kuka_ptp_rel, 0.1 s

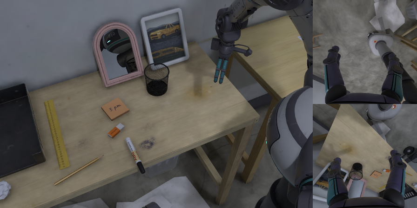R joints 147 -10 -27 126 -139 34 36, 265 -259 252, 0 0 -100, 0 100 0, 83, tips 0 -50 96, 8 49 97, -8 49 97. L joints 141 65 24 118 100 66 -51, 282 289 221, 0 0 -100, 0 -100 0, 83, tips 0 50 96, 8 -49 97, -8 -49 97. Torso joints 395. Camera 202 435 882, 24 -60 -76, -94 -35 -2

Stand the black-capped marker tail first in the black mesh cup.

R: PTP_REL {A1 -0.07, A2 0.00, A3 0.05, A4 -0.05, A5 0.05, A6 0.01, A7 0.05}
L: PTP_REL {A1 -0.12, A2 -0.05, A3 0.02, A4 -0.09, A5 0.02, A6 -0.09, A7 -0.02}
